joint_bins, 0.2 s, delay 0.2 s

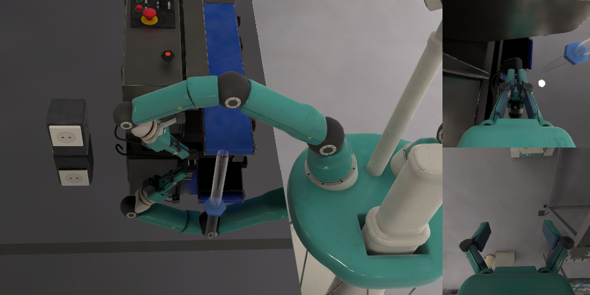R joints -16 33 45 -20 107 11, 524 -197 300, 0 0 -100, 0 100 0, 96. L joints 89 32 67 3 103 3, 82 594 52, 5 -67 -74, -100 -6 -2, 6. Torso joints 530. Camera -933 682 1380, 61 -12 -78, -7 -99 9

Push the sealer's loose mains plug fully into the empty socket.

128 128 129 128 128 128 255 129 128 122 128 134 127 119 128
